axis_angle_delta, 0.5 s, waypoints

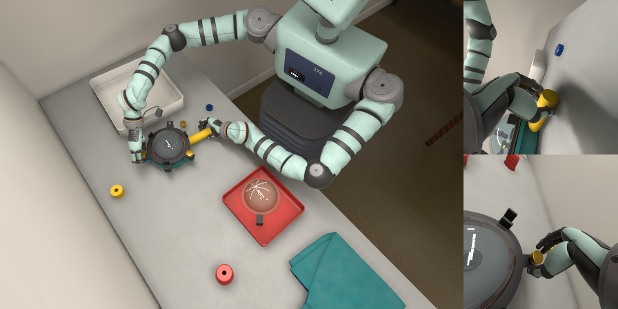R 652 -285 85, 0 0 -100, 82 58 0, 36, tips 11 15 104, 18 64 105, 3 63 106. L 411 -214 23, 36 -40 -84, 19 92 -35, 25, tips 14 -20 104, 19 -57 105, 3 -58 105. Base. Camera 816 268 979, -37 -31 -88, -66 75 1

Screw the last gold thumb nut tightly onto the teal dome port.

right position: -1.1 -0.2 3.1; rotation: 0.02 0.02 -1.00 5.3; gripper: 3.6; thumb: 0.1 0.0 0.0; index: -0.1 0.0 0.0; middle: 0.0 0.0 0.0
left position: 0.1 0.0 -0.1; rotation: 0.15 0.50 0.85 0.7; gripper: 1.0; thumb: 1.1 -5.2 -3.9; index: -0.4 3.7 -2.2; middle: 0.1 2.1 -0.9
base: 0.0 0.0 0.0
